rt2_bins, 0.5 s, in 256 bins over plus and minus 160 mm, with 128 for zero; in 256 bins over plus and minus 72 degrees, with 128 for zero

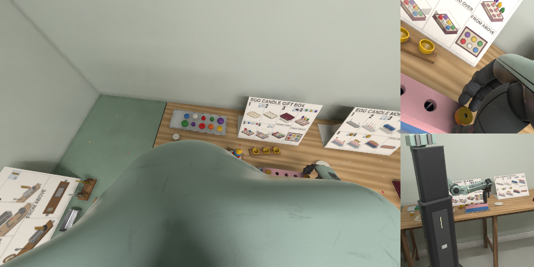R 58 -629 904, 0 0 -100, 87 -49 0, 33, tips 20 30 149, 31 82 150, 8 82 150, -13 49 80. Base. Camera 90 -15 1684, 43 -10 -90, -23 -97 0

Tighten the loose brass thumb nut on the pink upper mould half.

0 128 128 129 128 128 173 212 128 129 128 128 122 128 128 123 128 128 128 128 128 128 128
